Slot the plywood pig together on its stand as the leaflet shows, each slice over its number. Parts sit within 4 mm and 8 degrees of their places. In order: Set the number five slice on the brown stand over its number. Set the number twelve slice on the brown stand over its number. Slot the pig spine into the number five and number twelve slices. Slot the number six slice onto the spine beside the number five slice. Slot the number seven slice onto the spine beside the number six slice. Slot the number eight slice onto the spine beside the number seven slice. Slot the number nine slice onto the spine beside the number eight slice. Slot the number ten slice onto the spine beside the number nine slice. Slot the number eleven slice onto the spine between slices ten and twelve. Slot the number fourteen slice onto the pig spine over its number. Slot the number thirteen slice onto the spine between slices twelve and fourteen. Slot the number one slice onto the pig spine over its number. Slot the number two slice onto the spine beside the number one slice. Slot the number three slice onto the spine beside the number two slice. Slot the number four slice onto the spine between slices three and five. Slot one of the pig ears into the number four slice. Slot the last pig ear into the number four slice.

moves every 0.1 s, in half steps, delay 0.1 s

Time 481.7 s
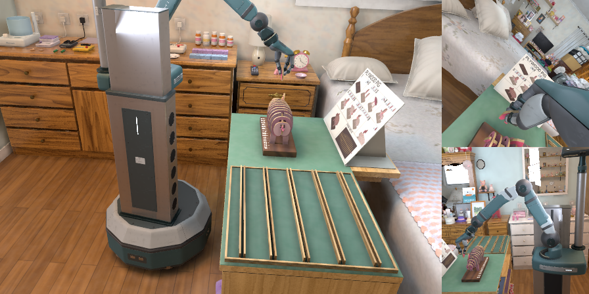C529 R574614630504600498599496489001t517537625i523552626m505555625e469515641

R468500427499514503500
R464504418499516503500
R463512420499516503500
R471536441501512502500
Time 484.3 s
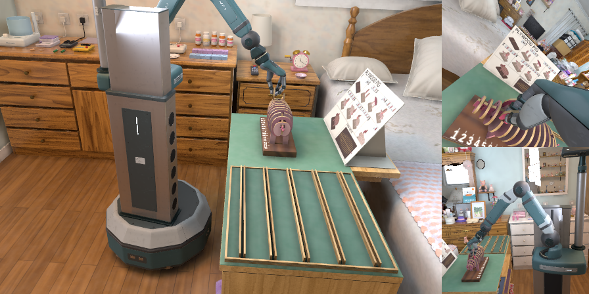C529 R564630609501600497596498474001t517537625i523552626m505555625e472518633

hold
hold
R500500500
R500504500
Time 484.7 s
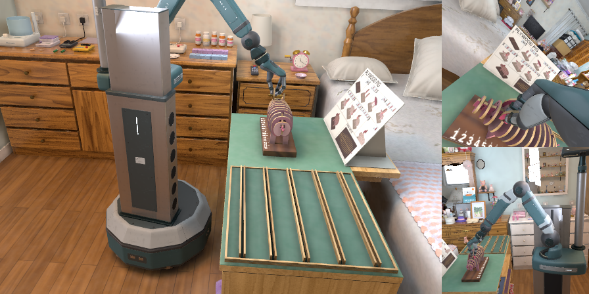C529 R564630609502600497596498474001t516537625i523552626m505555625e473518633

R500516500
R500526500
R500522500
hold
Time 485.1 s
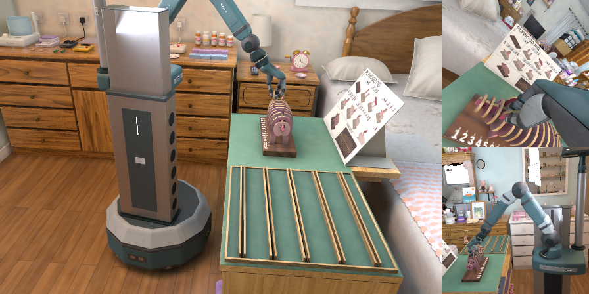C529 R564633609501600497596498474001t516537625i523552626m505555625e474519632

hold
hold
R498500501t502510497i498493498m500497499
Rt500499500i500501500m500499500
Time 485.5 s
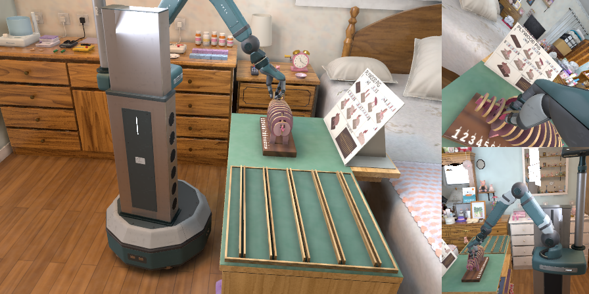C529 R564634609502600497596498474001t516537625i523552626m504555625e475519632

R498498501t500498500i500502501m500502500
R498492501t500497500i501505501m500505500
R498474501t500497499i500511500m500507499
R499456503t500498499i499511500m500504500
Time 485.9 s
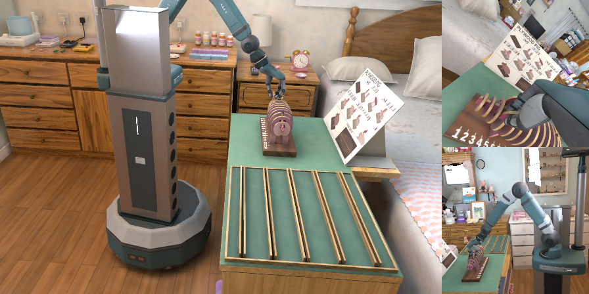C529 R564633609502600497596498474007t516534625i523555627m504558625e474519632

R499442503500498500500t500501499i499503499m500499500
R500440500i499498499
R502460499m500498500
R500484500
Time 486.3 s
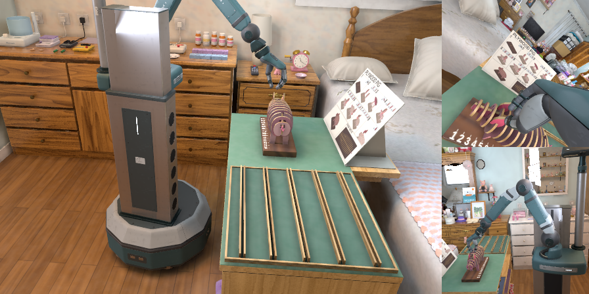C529 R564621609502600497597497474010t516534624i521560626m504559625e468515634

R500500500501500502500t499501500
hold
hold
R485496478500506500500t500493500i500506500m500507500
